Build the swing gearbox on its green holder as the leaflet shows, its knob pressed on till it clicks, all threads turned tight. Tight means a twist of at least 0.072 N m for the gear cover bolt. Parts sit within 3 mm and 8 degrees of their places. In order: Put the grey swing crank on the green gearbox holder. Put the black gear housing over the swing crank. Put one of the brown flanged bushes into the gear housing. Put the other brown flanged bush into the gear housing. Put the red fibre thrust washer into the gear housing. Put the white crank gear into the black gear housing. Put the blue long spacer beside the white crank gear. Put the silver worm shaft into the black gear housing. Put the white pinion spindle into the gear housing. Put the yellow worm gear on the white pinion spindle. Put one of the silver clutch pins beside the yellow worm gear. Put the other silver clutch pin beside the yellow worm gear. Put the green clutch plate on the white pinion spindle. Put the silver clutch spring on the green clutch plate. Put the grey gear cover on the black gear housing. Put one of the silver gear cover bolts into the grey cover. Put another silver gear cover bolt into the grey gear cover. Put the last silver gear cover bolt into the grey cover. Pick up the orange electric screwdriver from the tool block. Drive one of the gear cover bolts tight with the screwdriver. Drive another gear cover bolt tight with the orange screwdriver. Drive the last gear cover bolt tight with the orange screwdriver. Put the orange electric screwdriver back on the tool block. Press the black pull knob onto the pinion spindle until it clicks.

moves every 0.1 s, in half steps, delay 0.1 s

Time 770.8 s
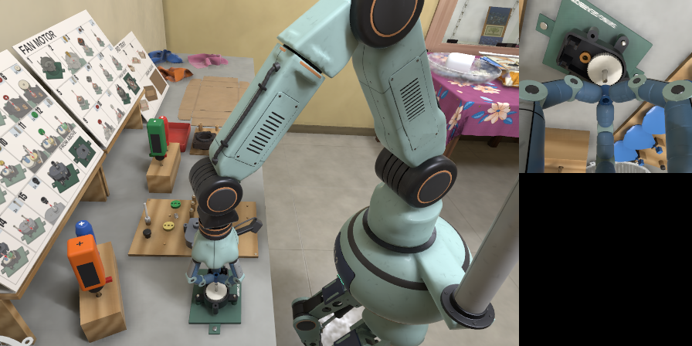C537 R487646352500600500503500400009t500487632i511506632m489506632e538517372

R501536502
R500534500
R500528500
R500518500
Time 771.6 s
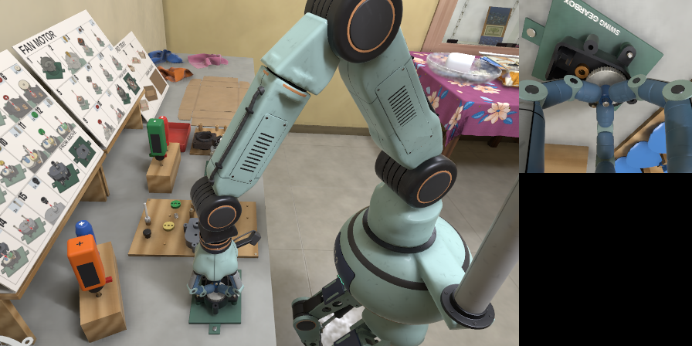C537 R487656353500600500503500400010t500487632i512506632m489506632e532521371

Ri497498498m503499498
Rt500501500i499499500m501500500
Rt500499500i501501500m499501500
Rt500497500i503502500m497502500
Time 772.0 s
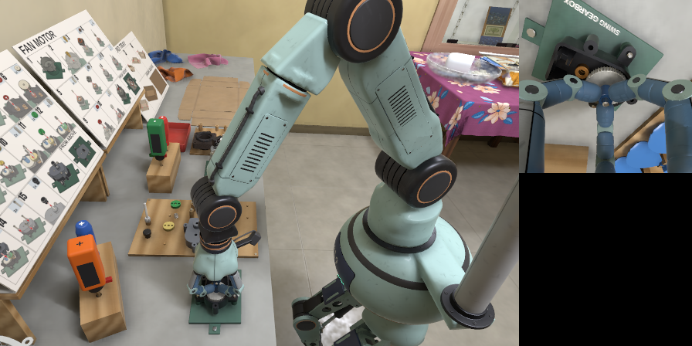C537 R487656353500600500503500400010t500486632i512506632m489506632e532521371

Rt500495500i504502500m496502500
Ri503502500
Rm497502500
Ri501501500
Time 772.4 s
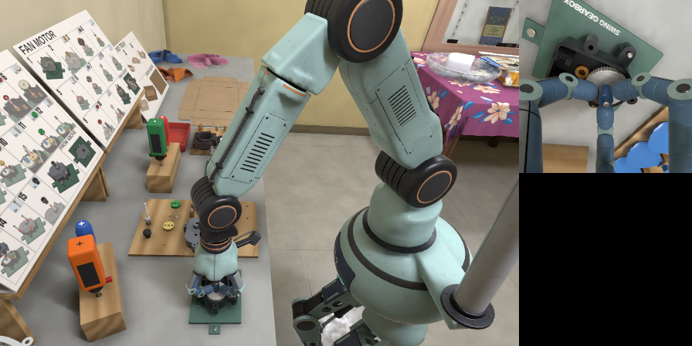C537 R487656353500600500503500400018t500482633i515508632m486508632e532521371

Ri501501500
hold
R500496500
R500478500
R500460500
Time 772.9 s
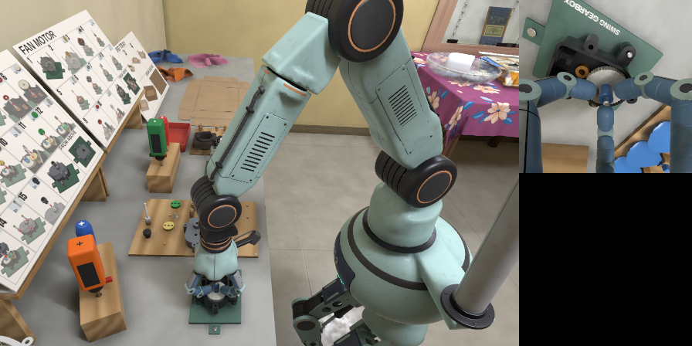C537 R487655353500600500503500400021t500481633i517509632m484509632e532521371

R500458500
R500464500
R500480500499500498500
hold
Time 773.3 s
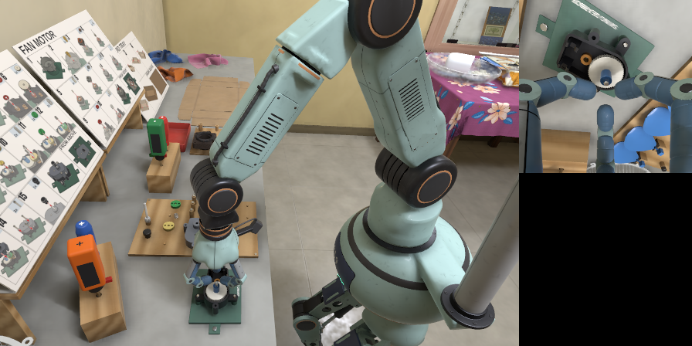C537 R487646353500600500503500400022t500481633i517509632m484509632e538517373

hold
Rt500494504i494497502m505497502
hold
Ri494497501m506497501
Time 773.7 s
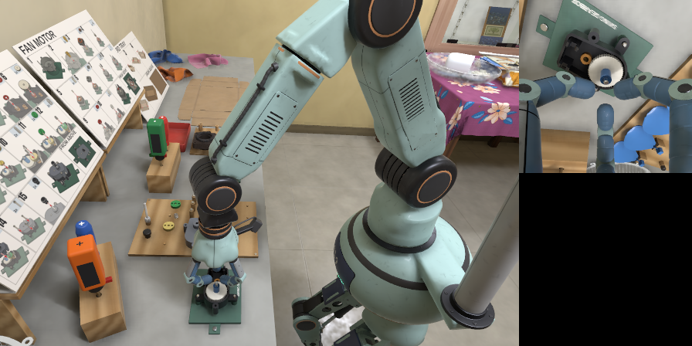C537 R487646353500600500503500400021t500478635i514508634m486508634e538517373

Ri494497501m506497501
Rm505497501
Ri497499502m503498502
Ri500500503m500500503
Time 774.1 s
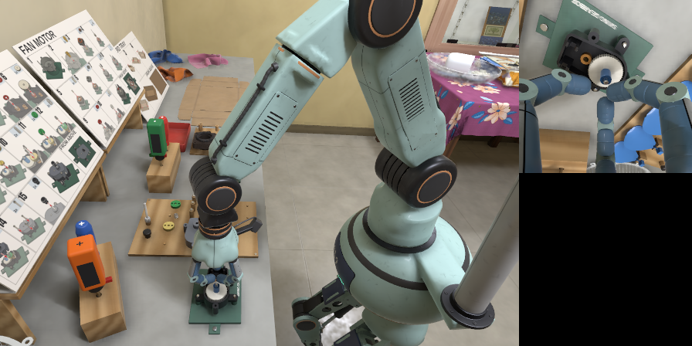C537 R487646353500600500503500400013t500475637i508505635m492505635e538517373

Rt500500501i501501504m498501504
Ri502501504m498501504
Ri503502504m497502504
Ri504502504m497502504
Ri504502504m497502504
R499498503500502500500t500499501i504502504m496502504
R498498517500512500500t500498502i504502503m496502503
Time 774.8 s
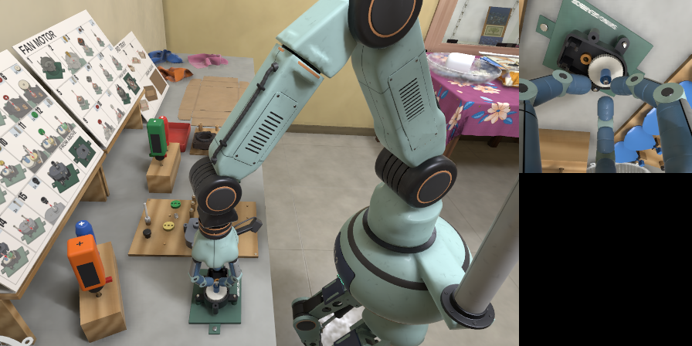C537 R487646353500600500503500400022t500475638i514508644m486508644e538517373

R496498534500522500500t500495504m497502502
R496498546499530498500t500492506
R496498550501534497500t500493506
R494500551501534497500t500494505
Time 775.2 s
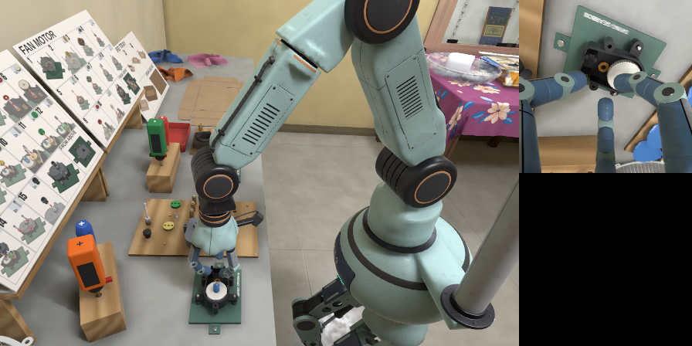C537 R486646362501600499481499402031t500467644i516509646m484510646e538516377

R494500551501534497500t500497502
R495500553501534497500
R495500553499534498500
R495500553499534498500
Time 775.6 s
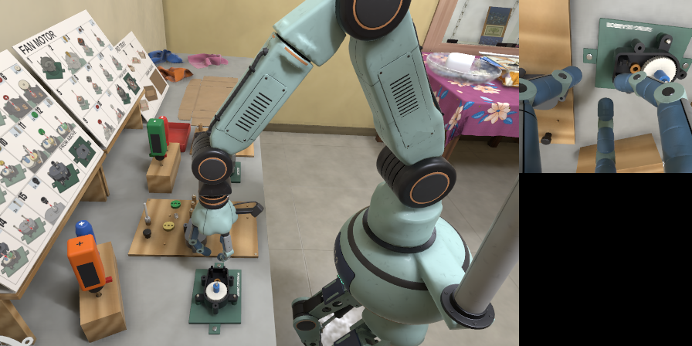C537 R485646372503600498459500409033t500465647i516509646m484510646e538516380

R495500553501534497500
R494500554501534497500
R493500552499534498500
R495500553499534498500
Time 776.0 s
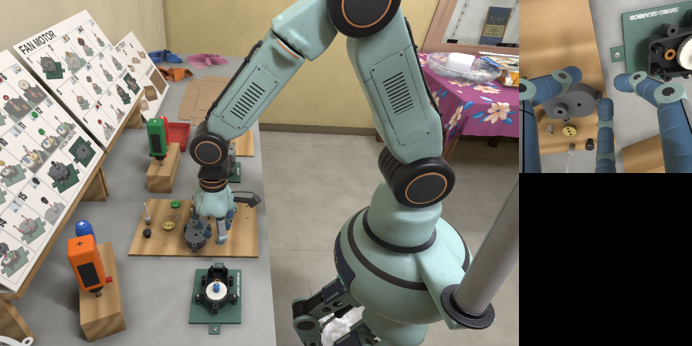C537 R484646384504600497437500422033t500465647i516509646m484510646e537516385

R495500553499534498500
R494500551499534498500
R495500553499534498500
R495500553499534498500
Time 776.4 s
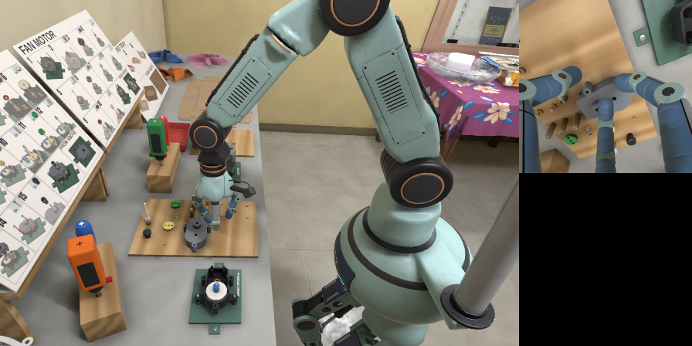C537 R483646395504600494419500441033t500465647i516509646m484510646e536517390

R495500553499534498500
R495502553500534500500
R495502553500534500500
R496508550497534499500
